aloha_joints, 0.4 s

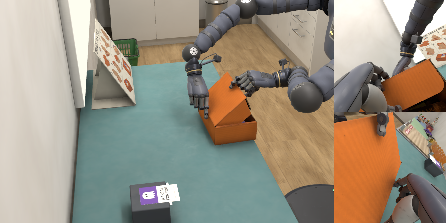R joints 85 10 -118 47 -32 54 96, 614 -20 69, 0 0 -100, -11 99 0, 71, tips 15 -12 123, 15 104 124, 6 43 74, -10 40 66, -22 39 60. L joints 65 23 -111 123 -25 -101 114, 477 4 153, 68 -18 -71, -73 -9 -68, 37, tips 14 -11 124, 15 -83 126, 7 -43 74, -10 -40 66, -22 -39 59. Torso joints 745. Base. Camera 842 1507 952, -5 -87 -50, -100 8 -4
[1.136, 0.396, -1.943, 2.149, -0.442, -1.769, 1.995, 0.38, 0.014, -0.011, 0.124, 0.015, -0.083, 0.126, 0.007, -0.043, 0.074, -0.010, -0.040, 0.066, -0.022, -0.039, 0.059, 1.483, 0.183, -2.066, 0.826, -0.552, 0.942, 1.681, 0.74, 0.015, -0.012, 0.123, 0.015, 0.104, 0.124, 0.006, 0.043, 0.074, -0.010, 0.040, 0.066, -0.022, 0.039, 0.060, 0.745, 0.000, 0.000, 0.000]

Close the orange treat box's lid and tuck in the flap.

[1.034, 0.379, -1.982, 2.057, -0.629, -1.769, 2.005, 0.37, 0.013, -0.012, 0.124, 0.015, -0.083, 0.126, 0.007, -0.043, 0.075, -0.010, -0.040, 0.066, -0.022, -0.039, 0.059, 1.478, 0.179, -2.065, 0.816, -0.552, 0.948, 1.674, 0.74, 0.015, -0.012, 0.123, 0.015, 0.107, 0.123, 0.006, 0.043, 0.074, -0.010, 0.040, 0.066, -0.021, 0.039, 0.059, 0.746, 0.000, 0.000, 0.000]
